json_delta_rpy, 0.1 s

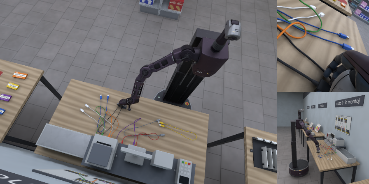R 366 -554 802, 21 -4 -98, -18 -98 0, 16, tips 14 20 90, 14 60 91, 5 37 63, -8 34 56, -18 33 50. Base. Camera 848 -377 2210, -43 -4 -90, -22 97 6

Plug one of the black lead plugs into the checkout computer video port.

{}
